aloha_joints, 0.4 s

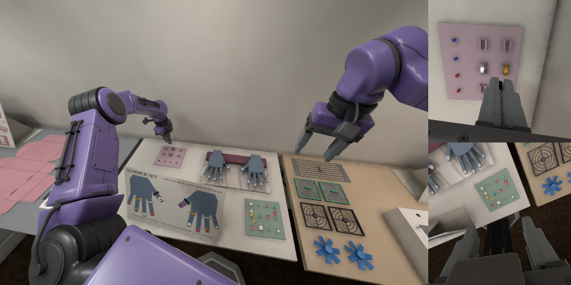R joints 141 32 65 97 96 112 -160, 446 -110 420, -1 0 -100, 0 -100 0, 60. L joints 122 34 -3 67 -3 -60 -86, 553 513 111, 1 1 -100, 99 12 1, 5. Torso joints 809. Base. Camera 123 33 705, 63 27 -73, 40 -92 0
[2.123, 0.591, -0.049, 1.161, -0.051, -1.039, -1.501, 0.06, 2.465, 0.552, 1.134, 1.692, 1.677, 1.951, -2.797, 0.64, 0.809, 0.000, 0.000, 0.000]

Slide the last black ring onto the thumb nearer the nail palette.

[2.239, 0.378, -0.024, 1.458, -0.079, -0.892, -1.461, 0.00, 2.467, 0.553, 1.135, 1.693, 1.677, 1.952, -2.797, 0.64, 0.809, 0.000, 0.000, 0.000]
